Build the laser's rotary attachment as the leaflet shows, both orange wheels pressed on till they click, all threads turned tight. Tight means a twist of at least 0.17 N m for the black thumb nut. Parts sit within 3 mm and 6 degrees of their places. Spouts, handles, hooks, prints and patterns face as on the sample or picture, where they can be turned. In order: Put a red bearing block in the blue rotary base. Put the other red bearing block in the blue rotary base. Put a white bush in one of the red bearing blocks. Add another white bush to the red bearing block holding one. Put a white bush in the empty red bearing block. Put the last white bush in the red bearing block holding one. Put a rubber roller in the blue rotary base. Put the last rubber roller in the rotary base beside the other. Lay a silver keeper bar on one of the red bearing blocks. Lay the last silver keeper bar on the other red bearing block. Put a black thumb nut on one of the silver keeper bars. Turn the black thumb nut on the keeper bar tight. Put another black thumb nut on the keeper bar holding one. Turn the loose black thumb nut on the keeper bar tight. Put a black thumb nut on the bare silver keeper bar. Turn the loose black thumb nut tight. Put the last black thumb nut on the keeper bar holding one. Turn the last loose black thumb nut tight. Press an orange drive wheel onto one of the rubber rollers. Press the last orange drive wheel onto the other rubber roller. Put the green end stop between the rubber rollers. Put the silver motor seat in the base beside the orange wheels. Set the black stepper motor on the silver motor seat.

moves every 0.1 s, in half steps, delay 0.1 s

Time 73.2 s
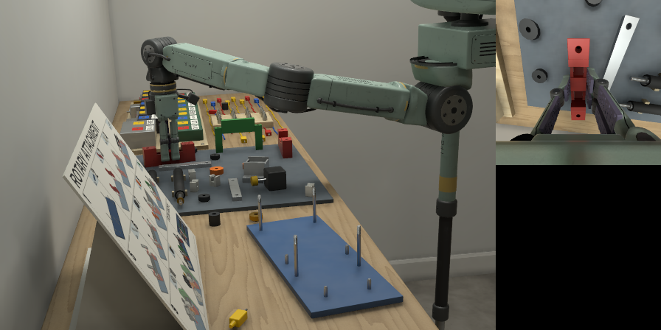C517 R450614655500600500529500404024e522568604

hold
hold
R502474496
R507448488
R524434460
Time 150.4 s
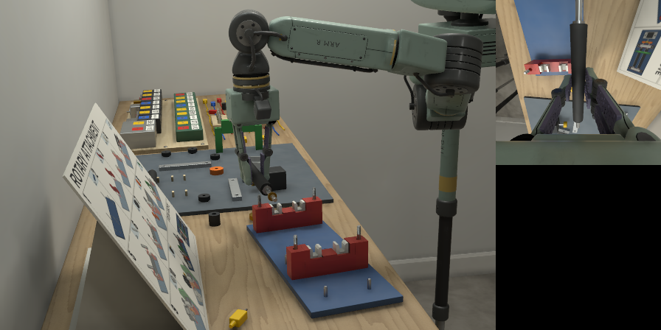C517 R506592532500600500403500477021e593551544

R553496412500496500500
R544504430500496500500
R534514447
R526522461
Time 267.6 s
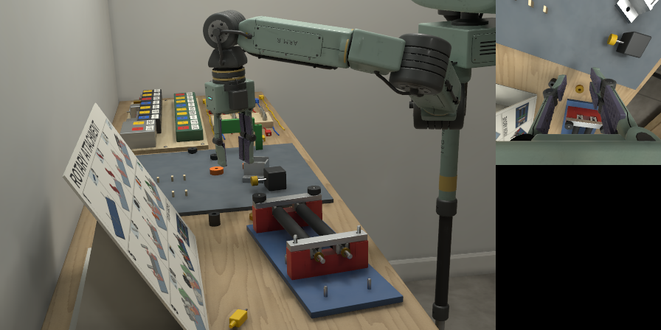C517 R491596577501600500586499551040e575550550

R479504574501460503500e459508515
R477506573501460503500e461508516
R477506573500460500500
R478506571500462500500e458496527
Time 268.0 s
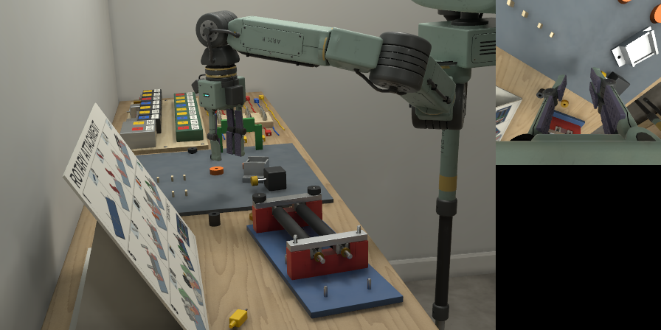C517 R487597592500600501568500573040e566550555

R478504571500462500500e453514523
R478506571502462501500e454512526
R477506573502460501500e458498532
R478504571499460502500e463488536
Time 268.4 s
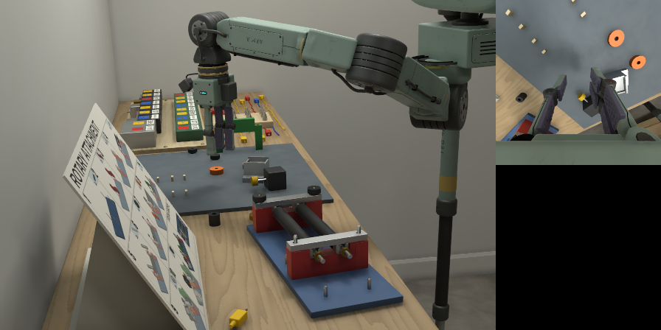C517 R482598607500600501545499589040e557551561

R479504574500460500500e454504537
R479506574500460500500e449516537
R477506573500462500500
R477504573499462502500
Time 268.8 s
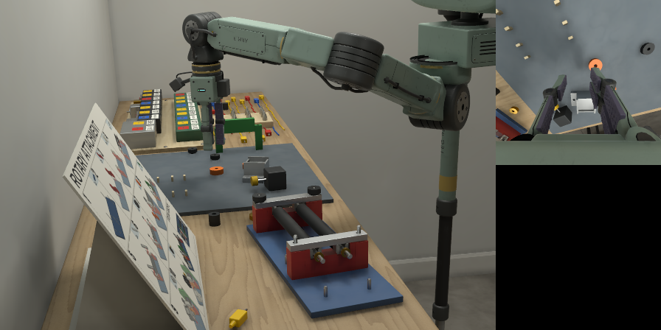C517 R478599622500600500518500598040e547552569

R478504571501462503500
R477506573502460501500
R478506571500460500500e459512550
R479504574500460500500e456522551
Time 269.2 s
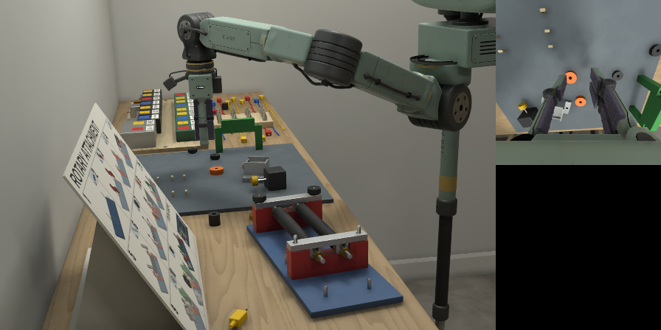C517 R473600638500600500490500599040e539551580

R479506574500462500500
R478504571499462502500
R477504573499460502500
R478506571502462501500
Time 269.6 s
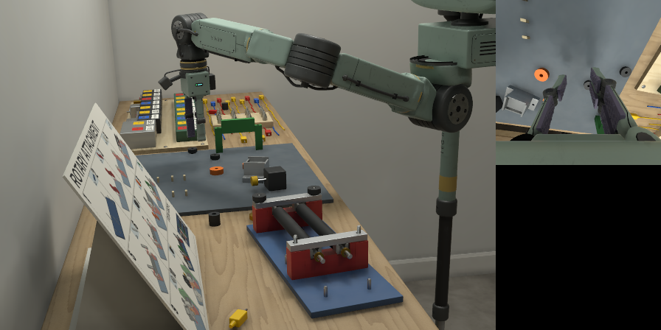C517 R468601653500600499462500593040e532552592

R477508573502462501500
R478512571500462500500
R479514569499462502500
R483522558501468503500
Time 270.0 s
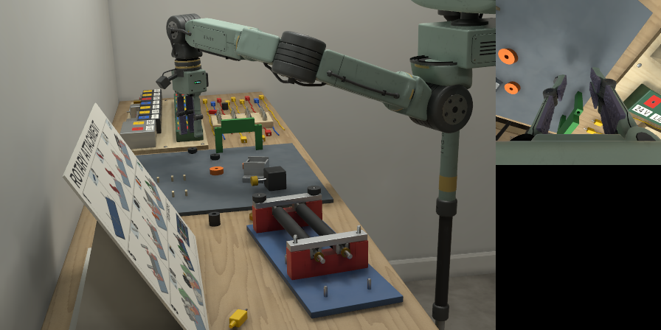C517 R464603668501600500438501579040e526553606

R487530545501476503500
R491528525500486500500
hold
hold
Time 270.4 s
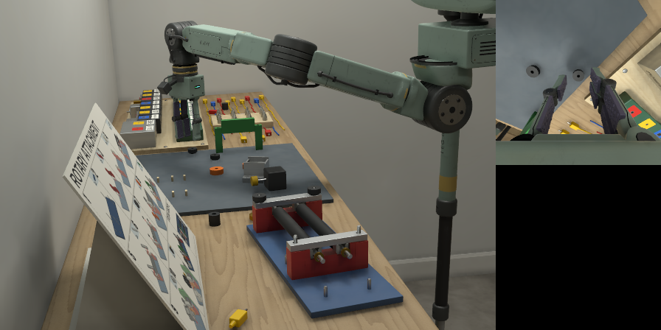C517 R461608676500600500427500568040e524556612

hold
hold
R504518502500502500500
R507536503
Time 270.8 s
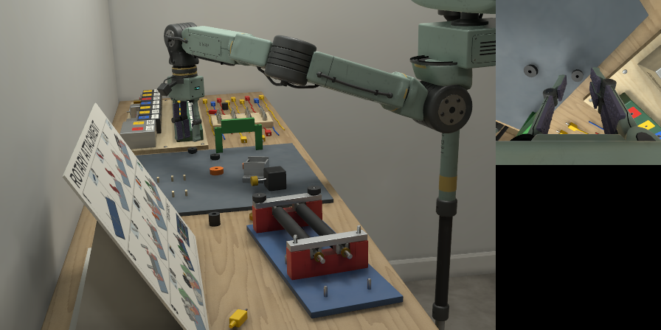C517 R461608676500600500427500568040e524556612

R507542503500502500500
R504534502
R503520499
R500508500
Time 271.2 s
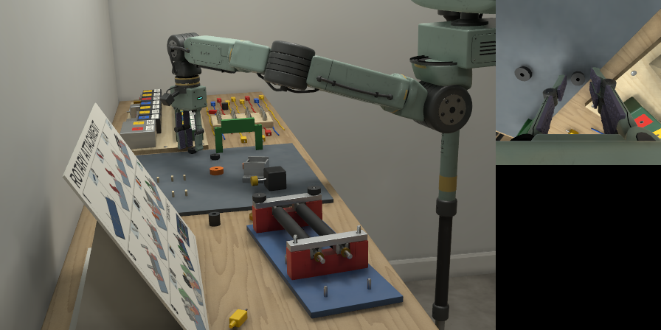C517 R463616677500600500428500569040e523559610

hold
R500500500500500500478
hold
hold
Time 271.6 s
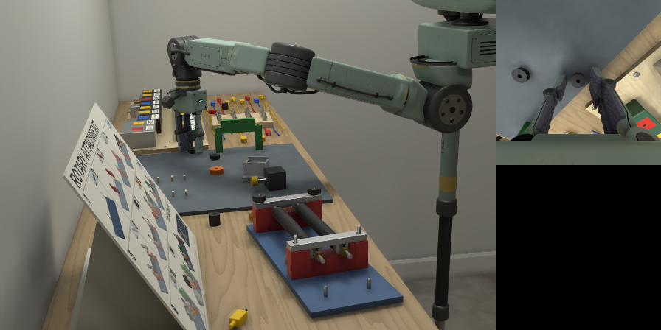C517 R463617677500600500427500569036e523559610

hold
hold
hold
hold
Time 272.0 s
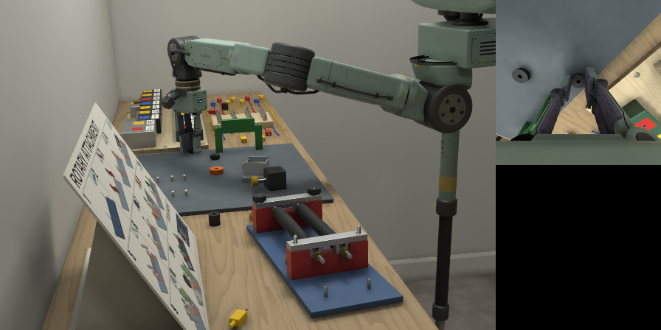C517 R463617676500600500427500569023e523559610

R500500500500500500494
hold
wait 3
R502474496500498500500
R506450485500494500500
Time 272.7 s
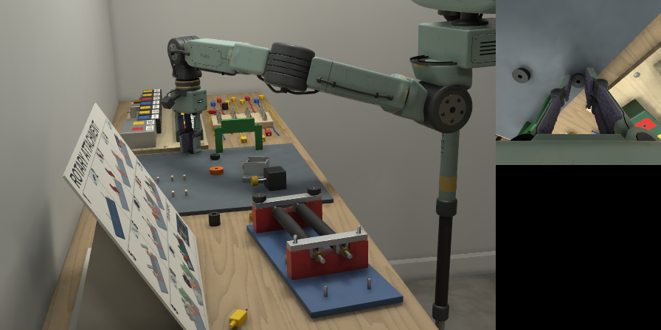C517 R463616676500600500427500569023e524558610

R519440456500484500500
R534452426500472500500
R541464405500462500500e535488404
R543478401501460498500e535502404
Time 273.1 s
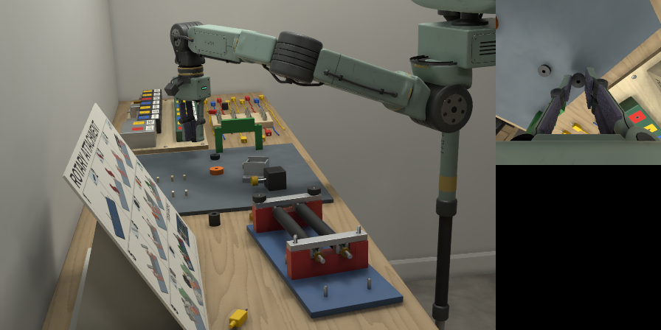C517 R467605666499600500418499557023e530552597

R543488401501460498500e543500405
R543492401499460497500e545508411
R545492397499460497500e551510413
R543494396501460498500e559502419
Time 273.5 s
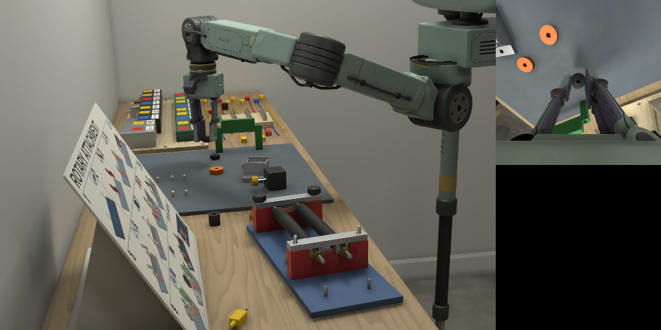C517 R477602645499600500405499532023e540553577

R544492399501460498500e567492427
R546492400499460497500
R546492398499460497500
R543492401501460498500
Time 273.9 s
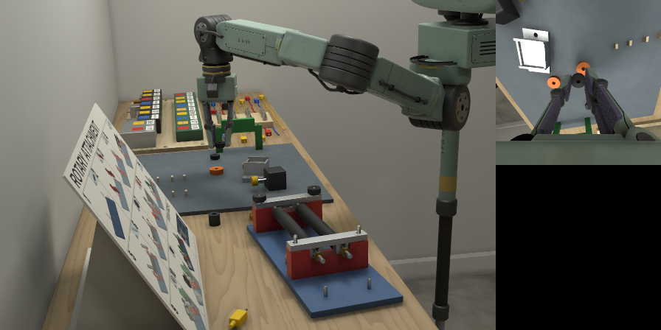C517 R486601624499600500400499504023e555551562

R543492401500460500500
R544494399499460497500
R544492399499460497500e577500457
R544492399500460500500e577500464
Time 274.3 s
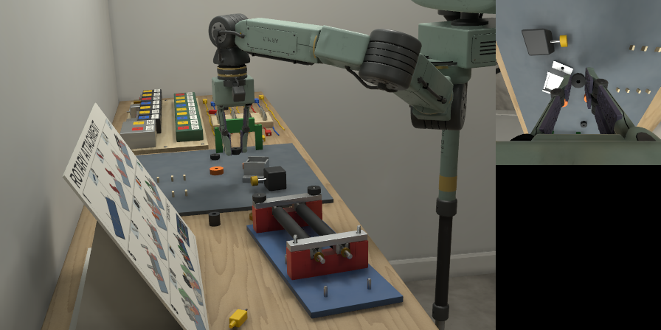C517 R495599603500600500403500475023e572549552

R543492401500462500500
R543492401501462498500
R543492401499460497500
R544492399498460499500
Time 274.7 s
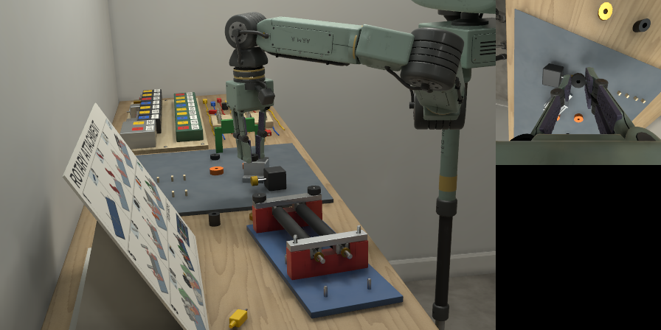C517 R504597582499600501414500449023e589549546

R546492400498460499500
R542492403500462500500e561504490
R542492403500462500500e558506492
R544492399500460500500e556502496
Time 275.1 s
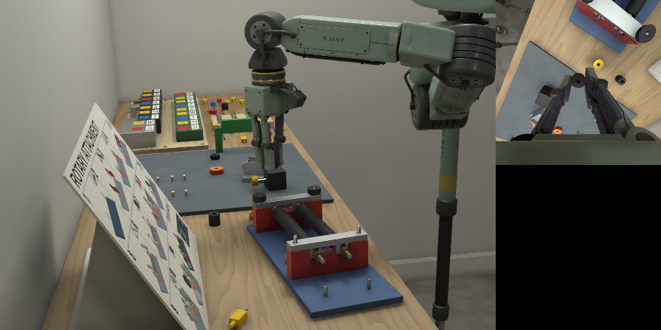C517 R513596562499600501432500427023e603549544

R546492400498460499500e550498500
R543492401498460499500
R544492399498460499500
R543492401500462500500e530512496
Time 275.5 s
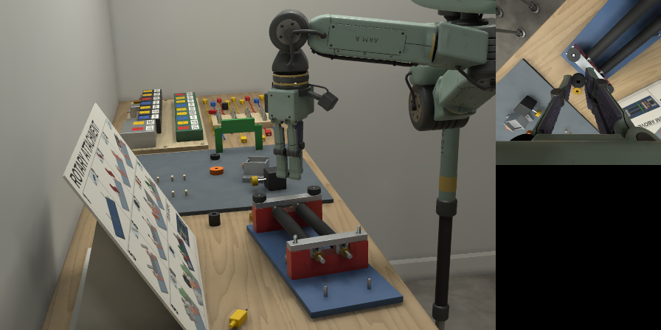C517 R522594540499600500456500410023e613549544

R544492399498460499500e524514495
R544494399498460499500
R543494401498460499500
R543494401500462500500
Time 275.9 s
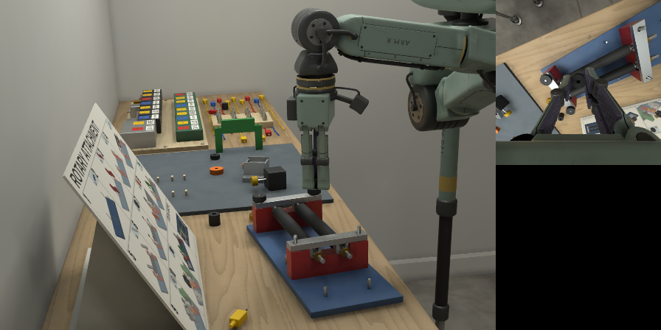C517 R532592520500600500483500401023e617551544

R540498408500464500500
R536502417498466499500
R528508436498474499500
R521512450498480499500
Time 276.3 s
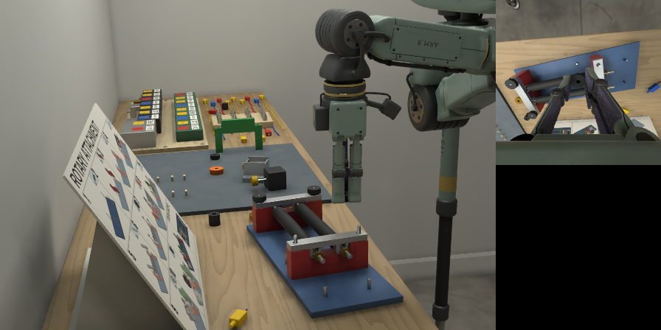C517 R540592501499600501509501400023e617552543

R512522466498488499500
R507528479498492499500
R504522491
hold
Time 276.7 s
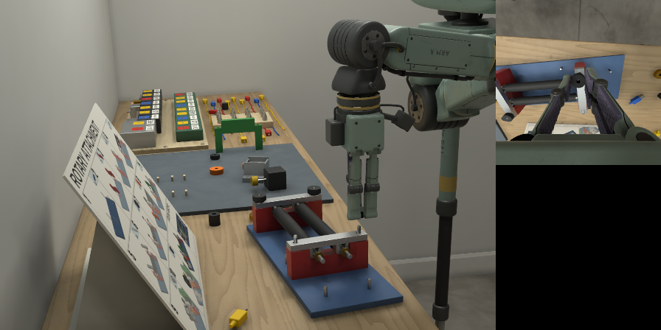C517 R542597495500600500518500402023e617554542

hold
hold
R498502499
R496504500
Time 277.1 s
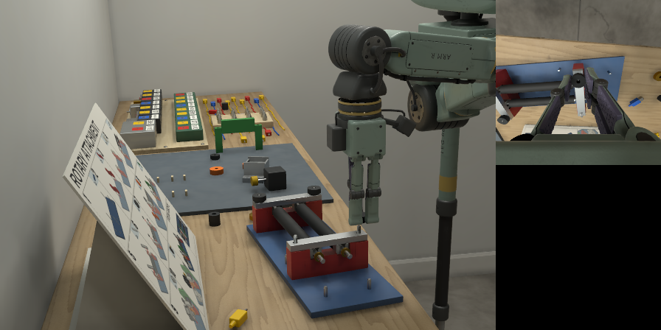C517 R542597495500600500518500402023e617554542

R496506500
R498508499
R500510500
R500510500
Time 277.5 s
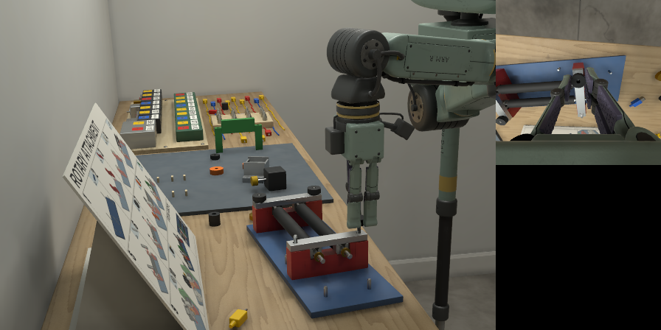C517 R542599495500600500518500402023e617555542

R500510500
R500512500
R500508500
hold
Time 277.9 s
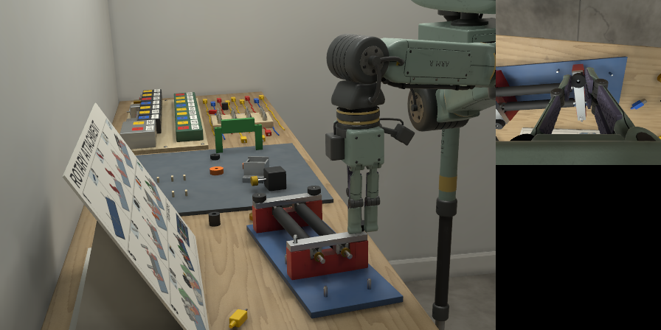C517 R542601494500600500518500402023e617555542

hold
R500502500499546502500
R500502500499594502500
R500502500500612500500
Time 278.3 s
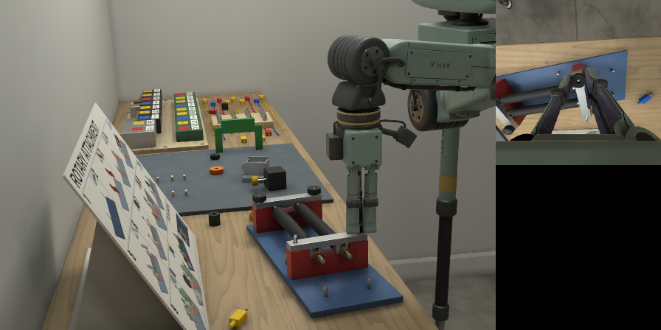C517 R542601494500600500486500401023e618557541

R500502500500616500500
R500502500500618500500
R500502500500618500500
R500502500500614500500e499522493
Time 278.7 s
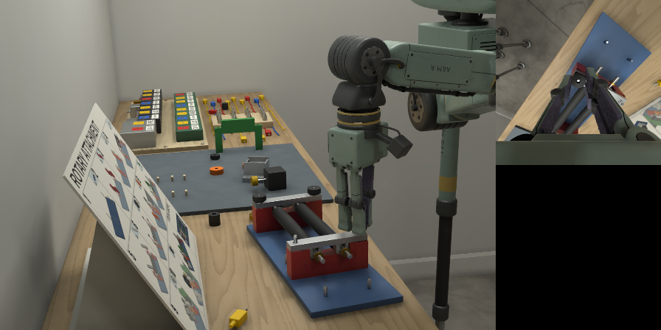C517 R542601495500600500418500443023e618560540

R500502500500616500500
R500502500500616500500
R498502499500616500500
R498502499500614500500e501494503
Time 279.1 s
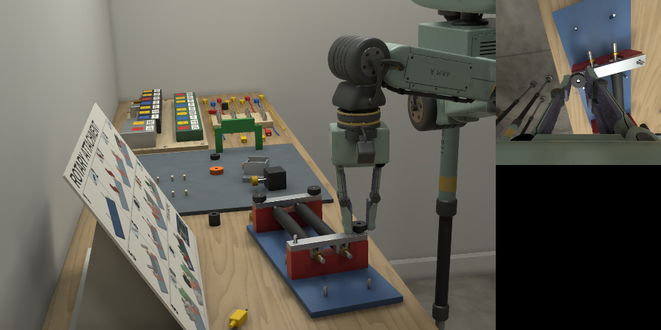C517 R542601495500600500403500523023e617563539

R498502499499616502500
R498502499499614502500
R498502499500616500500
R498502499500616500500
